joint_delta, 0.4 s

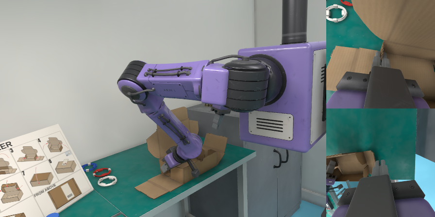R joints 115 65 47 119 -82 -58 74, 481 -243 136, 27 18 -94, -5 -98 -21, 4. L joints 98 16 36 111 -143 -73 154, 510 91 38, 75 -5 -65, -6 -100 0, 6. Torso joints 765. Base. Camera -207 752 504, 71 -67 -21, -70 -71 -9

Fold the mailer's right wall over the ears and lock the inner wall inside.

R460500493478481563464503 L487498497490488495510494 B500500500
